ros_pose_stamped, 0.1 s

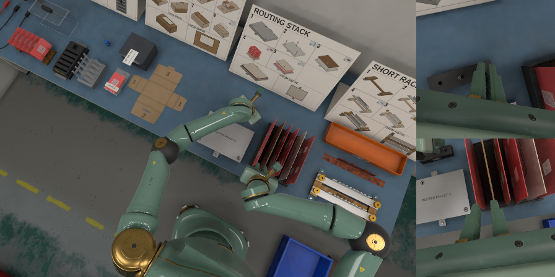R 457 26 171, 54 2 -84, 4 -100 1, 17. L 681 144 57, 45 -20 -87, -43 -90 -1, 5. Base. Camera 290 151 1101, 18 9 -98, 48 -87 0
right_pose: {position: {x: 0.4569, y: 0.0256, z: 0.1706}, orientation: {x: -0.959, y: -0.020, z: -0.282, w: 0.003}}
right_gripper: {position: 0.0171}
left_pose: {position: {x: 0.6812, y: 0.1439, z: 0.0567}, orientation: {x: 0.943, y: -0.212, z: 0.251, w: 0.052}}
left_gripper: {position: 0.0046}
base: {forward: 0.0000, left: 0.0000, turn_left: 0.000}

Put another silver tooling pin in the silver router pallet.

right_pose: {position: {x: 0.4567, y: 0.0258, z: 0.1706}, orientation: {x: -0.959, y: -0.020, z: -0.282, w: 0.003}}
left_pose: {position: {x: 0.6546, y: 0.1380, z: 0.0704}, orientation: {x: 0.943, y: -0.212, z: 0.250, w: 0.053}}
left_gripper: {position: 0.0000}
base: {forward: 0.0000, left: -0.0001, turn_left: 0.000}
